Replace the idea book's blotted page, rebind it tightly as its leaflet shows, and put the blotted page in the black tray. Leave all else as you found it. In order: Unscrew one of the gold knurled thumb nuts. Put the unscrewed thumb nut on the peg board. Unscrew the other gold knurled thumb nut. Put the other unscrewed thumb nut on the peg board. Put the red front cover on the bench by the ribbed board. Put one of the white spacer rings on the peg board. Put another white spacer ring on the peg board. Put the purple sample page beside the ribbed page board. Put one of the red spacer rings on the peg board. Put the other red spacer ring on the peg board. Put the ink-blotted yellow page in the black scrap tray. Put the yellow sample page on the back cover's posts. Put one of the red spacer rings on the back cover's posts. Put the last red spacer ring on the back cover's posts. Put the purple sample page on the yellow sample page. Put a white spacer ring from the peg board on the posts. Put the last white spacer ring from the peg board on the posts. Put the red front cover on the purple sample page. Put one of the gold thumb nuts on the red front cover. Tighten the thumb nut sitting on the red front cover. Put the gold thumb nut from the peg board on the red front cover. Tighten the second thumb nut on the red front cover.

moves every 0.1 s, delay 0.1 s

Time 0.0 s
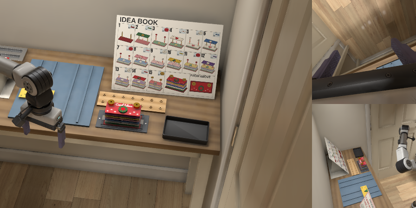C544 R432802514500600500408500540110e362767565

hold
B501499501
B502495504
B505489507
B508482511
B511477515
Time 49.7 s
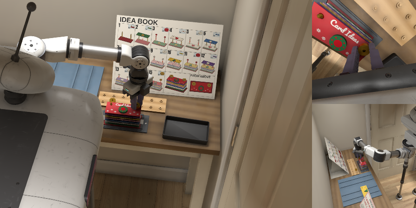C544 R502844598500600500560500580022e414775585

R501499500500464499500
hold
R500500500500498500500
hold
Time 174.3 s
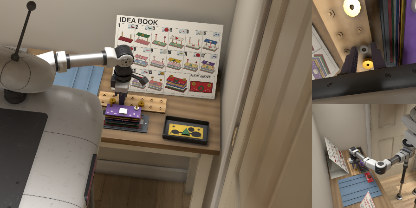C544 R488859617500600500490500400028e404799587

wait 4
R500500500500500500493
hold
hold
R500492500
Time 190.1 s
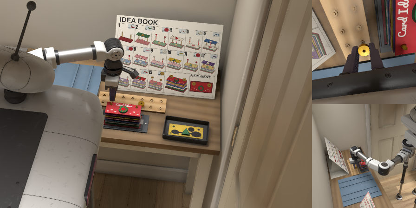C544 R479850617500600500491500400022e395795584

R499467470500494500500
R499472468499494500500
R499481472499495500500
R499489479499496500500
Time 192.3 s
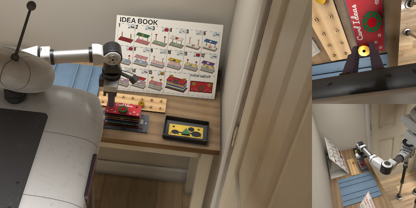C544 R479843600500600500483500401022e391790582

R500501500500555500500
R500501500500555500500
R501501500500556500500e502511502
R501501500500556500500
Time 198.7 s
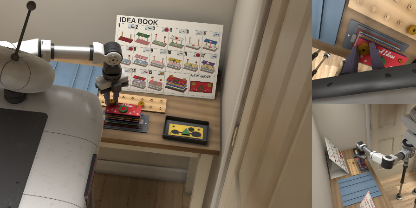C544 R479843600500600500590500543024e391778579

R501501501500558500500
R501501501500559500500
R501501501500559500500
R501501501500558500500
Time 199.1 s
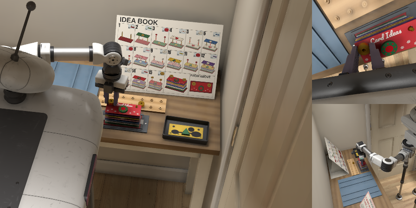C544 R478843600500600500593500462024e391783580

R501501500500558499500
R502501500500558499500
R502501500500559500500
R502501500500559500500
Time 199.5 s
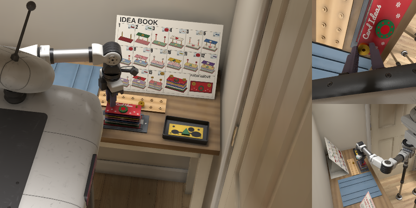C544 R478843600500600500536500407024e391788581

R502501500500559499500
R502501500499558499500e500513502
R502501499499558499500
R502501499500558500500
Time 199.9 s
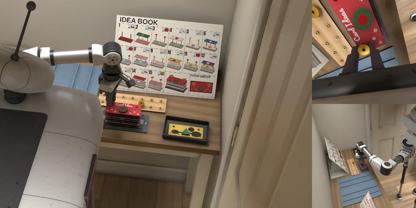C544 R478843600500600500456500410024e391792582

R502501499500559500500
R502501499499559500500
R502501499499558499500
R501501499499558499500
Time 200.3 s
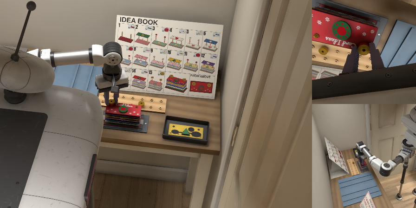C544 R479843600500600500404500471024e391795582

R501501499499559500500
R501501499500559500500
R501501499500558500500e501508501
R500501499500558500500
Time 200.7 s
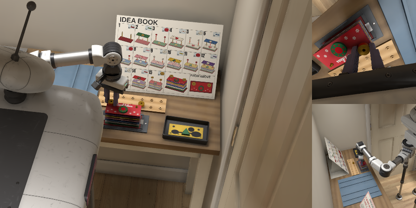C544 R479843600500600500414500551024e391797583

R500501499499555500510
R500501499500536500508
hold
R500501500500502500500
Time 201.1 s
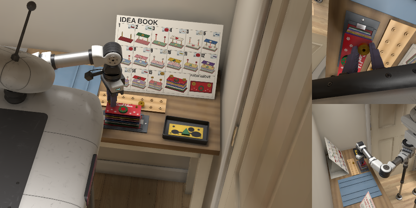C544 R479843600500600500460500591025e392800583

hold
R500500500
hold
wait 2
R500500500500478500500
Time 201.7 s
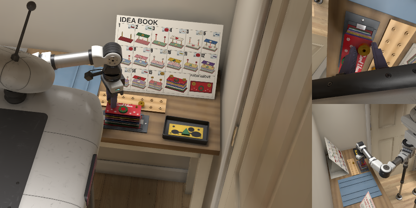C544 R479843600500600500460500592032e392800583

R500500500500455500500
R500500500500442500500e501497500
R500500500500442500500
R500500500500442500500
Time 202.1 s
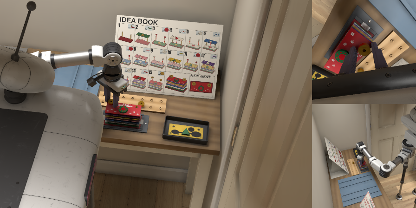C544 R479843600500600500421500561032e391798583

R500500500500442500500
R500500500500441500500
R500500500500441500500
R500500500500442500500e498495499
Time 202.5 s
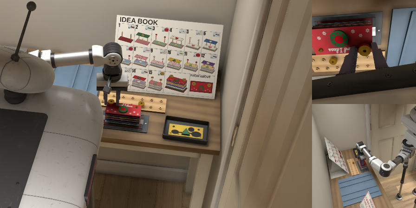C544 R479843600500600500401500483032e391796583

R500499500500442500500
R500500500500442500500
R500500501500442500500
R500500500500442500500
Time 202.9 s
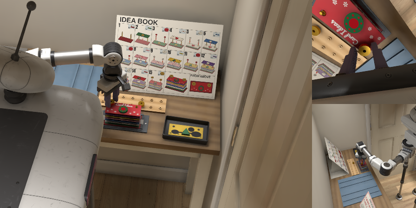C544 R479843600500600500445500416032e391793582

R500499500500441500500e499495499
R500500500500441500500
R500500500500442500500
R500500500501442500500
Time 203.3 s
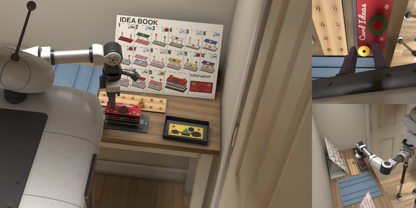C544 R479843600500600500525500403032e391790582

R500499500501442500500
R500500500500442500500
R500500500500442500500
R500500500500442500500
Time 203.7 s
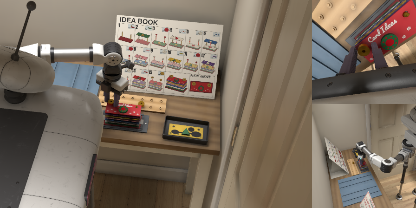C544 R479843600500600500588500452032e391785581

R500500500500441500500
R500500500500441500500e500489497
R500499500500442500500
R500500500500442500500
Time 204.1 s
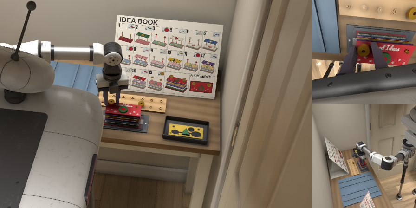C544 R479843600500600500595500532032e391780580

R500500500500442500500
R500500500500442500500e502486496
R500500500500446500500
R501500500500464500500
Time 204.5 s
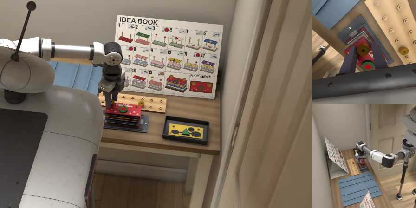C544 R479843600500600500542500591032e392774578

hold
hold
R499500500500500500478
hold
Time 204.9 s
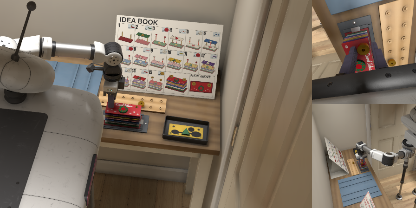C544 R479843600500600500511500599032e393772577

hold
hold
hold
hold
R501500500500523500500
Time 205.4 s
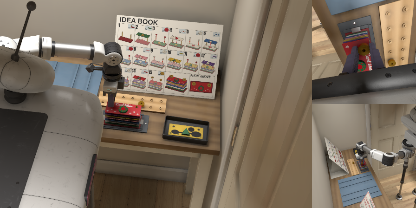C544 R479843600500600500511500599024e393772577

R500500500500546500500
R500500500500558500500
R500500500500558500500e497519505
R500500500500558500500
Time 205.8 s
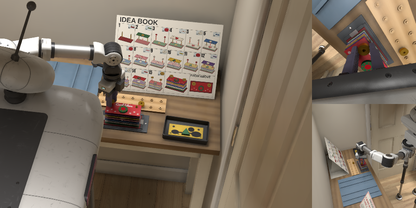C544 R479843600500600500558500582024e392775578

R501500501500558500500
R501500501500559500500
R501500500500559500500
R501500500500558499500
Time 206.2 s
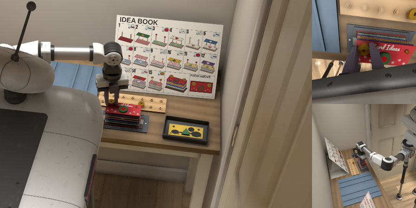C544 R479843600500600500599500513024e391782580

R501500500500558499500
R501501500500559500500
R501501500500559500500
R501501500500558499500
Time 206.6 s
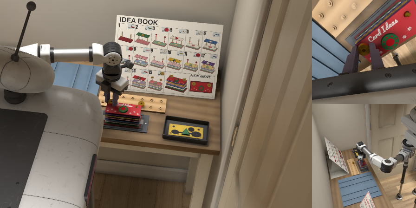C544 R478843600500600500577500436024e391786581

R501501500500558499500
R502501500500558500500
R502500500500559500500
R502501500499559499500e500513502
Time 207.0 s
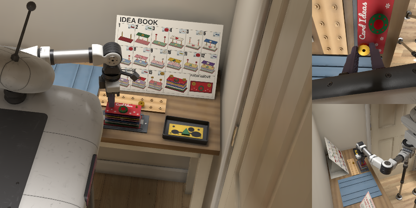C544 R478843600500600500506500400024e391790582

R501501500499558499500
R501501499500558500500
R501501499500558500500
R501501499499559500500
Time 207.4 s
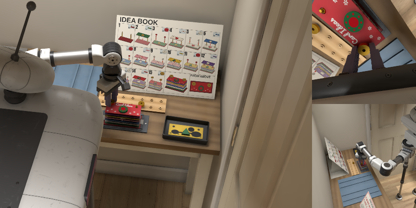C544 R478843600500600500431500428024e391794582

R501501500499559500500
R501501499500558500500
R501501499500558500500
R501501499500559500500e501508501
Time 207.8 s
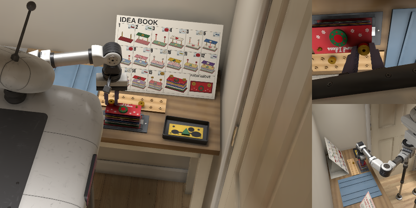C544 R479843600500600500400500502024e391796583

R501501500499559500500
R501501500500558500500
R500501499500554500510
R500501499500536500508
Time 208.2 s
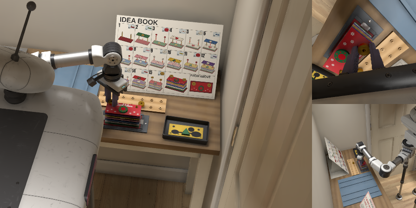C544 R479843600500600500433500575024e392799583

hold
hold
hold
hold
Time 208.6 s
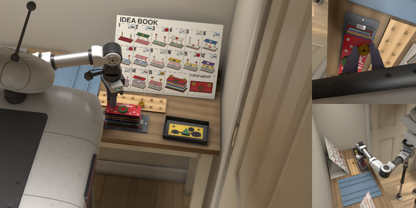C544 R479843600500600500460500592024e392800583

hold
hold
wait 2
R500500500500477500500
R500500500500455500500e500500500
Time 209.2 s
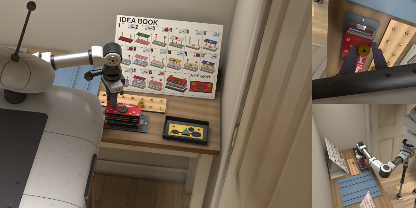C544 R479844600500600500460500592032e392800583

R500500500500443500500
R500500500500442500500
R500500500500441500500
R500499500500442500500
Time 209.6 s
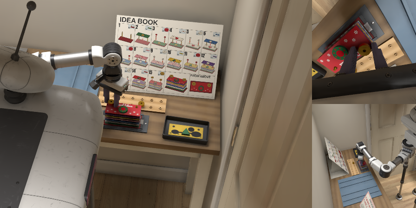C544 R479844600500600500410500543032e391799583

R500499501500442500500
R500500501500442500500
R500500500500441500500
R500500500500442500500e498496499
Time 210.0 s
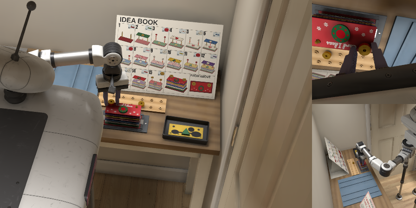C544 R479844600500600500407500463032e391795582

R500500500500442500500
R500500500500442500500
R500500500500441500500
R500500500500441500500
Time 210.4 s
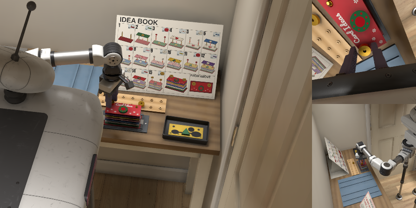C544 R479844600500600500463500407032e391793582

R500500500500442500500
R500500500500442500500e500494499
R500499500500442500500
R500500500500442500500
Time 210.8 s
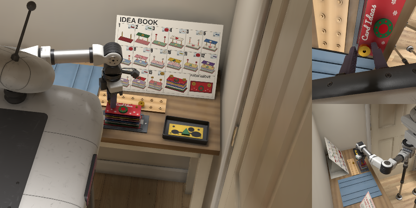C544 R479844600500600500544500410032e391789582

R500500500501442500500
R500500500501442500500
R500499500500442500500
R500500500500441500500
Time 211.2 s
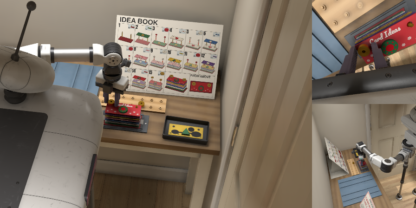C544 R479844600500600500596500471032e391785581

R500500500500441500500e501490498
R501500500500442500500
R500500500500442500500
R500500500500442500500
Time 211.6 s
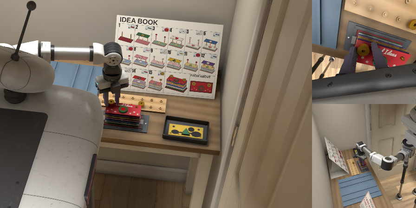C544 R479844600500600500586500550032e391780580

R500499500500442500500
R500499500500446500500
R500500500500464500500
hold
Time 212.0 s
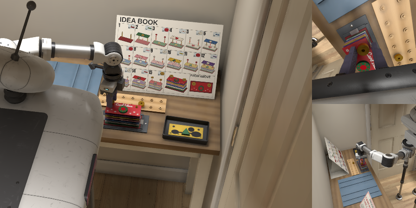C544 R479844600500600500524500597032e392773578

hold
R500500500500500500478
hold
hold
hold
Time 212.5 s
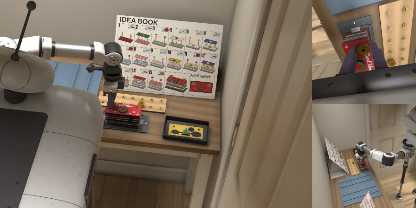C544 R479844600500600500511500599031e393772578

hold
hold
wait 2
R500500500500523500500e498510503
R500500500500546500500
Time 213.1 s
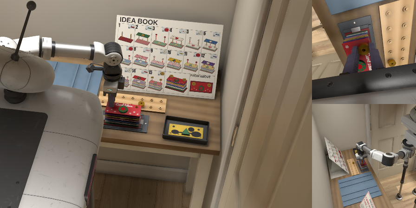C544 R479844600500600500513500599022e393772578

R500500500500558500500
R500501500500558500500
R500501501500558500500
R500501501500558500500
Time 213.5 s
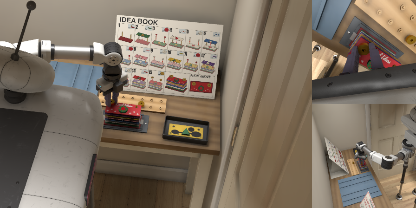C544 R479843600500600499580501560022e391778579

R500501501501559500500
R501501501501559499500e499515503
R501501501500558499500
R501501501500558499500
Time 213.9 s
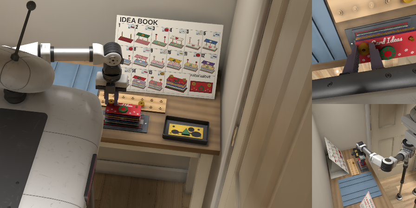C544 R479843600500600500598500482022e391783580

R501501501500558500500
R501501500500559500500
R502501500500559500500
R502501500500558499500
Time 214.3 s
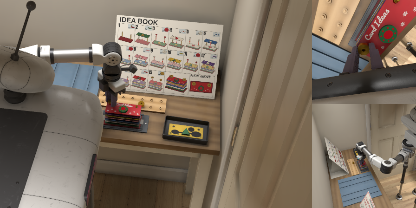C544 R478843600500600500554500416022e391788581

R502501500500558499500
R502501500500559499500e501513502
R502501500500559500500
R502501500500558500500
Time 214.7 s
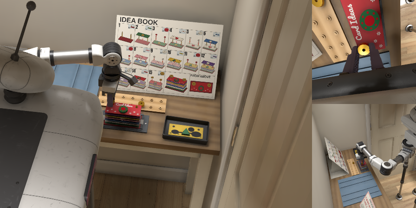C544 R478843600500600500475500403022e391792582

R502501499499558500500
R502501499499558500500
R502501499499559500500
R501501499499559500500
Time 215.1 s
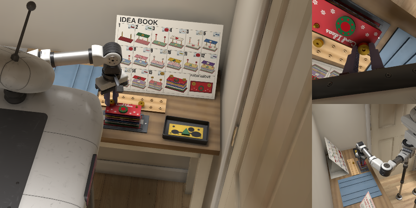C544 R479843600500600500412500452022e391795582

R501501499499559500500
R501501499499558500500
R501501499499558500500
R501501499500558500500
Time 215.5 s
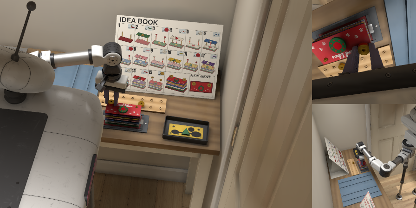C544 R479844600500600500405500532022e391797583

R500501499500559500500e501510501
R500501499500555500510
R500501499500536500500
hold
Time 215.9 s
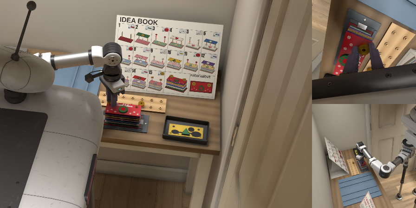C544 R479844600500600500455500589022e392801583

hold
hold
hold
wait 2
R500500501500477500500
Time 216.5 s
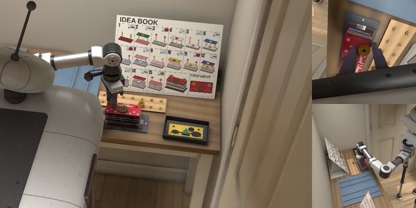C544 R479844600500600500460500592032e392801583

R500500500500455500500
R500500500500443500500
R500500500500442500500
R500500501499441500500
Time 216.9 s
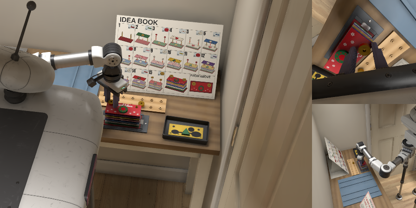C544 R479844600500600500421500561032e391799583

R500500500499441500500
R500500500500442500500e501497500
R500500500500442500500
R500500500500442500500
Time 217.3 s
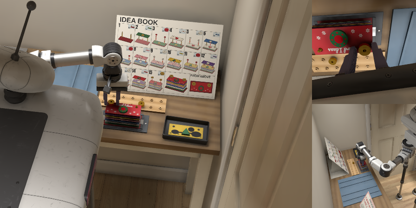C544 R479844600500600500401500483032e391797583

R499500500500442500500
R500500500500442500500
R500500500500442500500
R500499500500441500500
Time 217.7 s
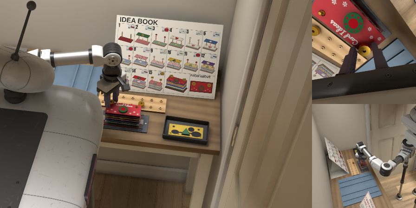C544 R479844600500600500445500416032e391794582

R500500500500441500500
R500500500500442500500e500494499
R500500500500442500500
R500500500500442500500
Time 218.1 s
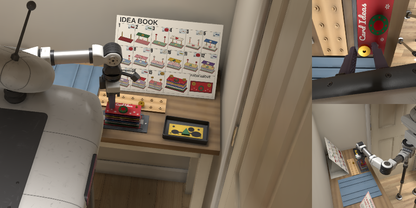C544 R479844600500600500524500403032e391791582

R500500500500442500500
R500499500500442500500
R500500500500442500500
R500500500500441500500e501490498
